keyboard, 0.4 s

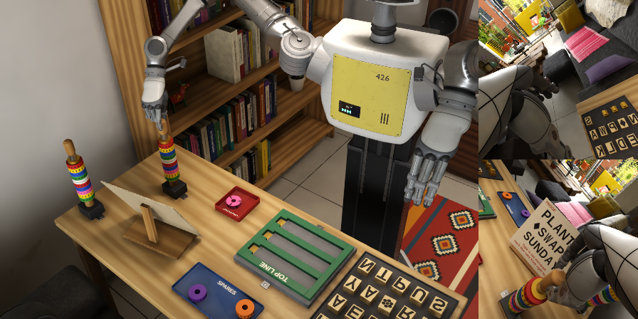R -307 883 1286, 1 100 0, -18 0 -98, 15, tips 15 29 134, 17 72 136, 7 48 68, -12 47 60. L 318 651 710, 0 100 0, 55 0 83, 104, tips 9 10 133, 25 -112 135, 6 -113 135, -11 -113 131. Base. Camera 1990, -4 63 77, 100 7 0

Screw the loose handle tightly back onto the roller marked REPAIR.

R> f1 q47 z5 thumb -1 -4 0 index 0 5 0 ring 0 0 1 L> a1
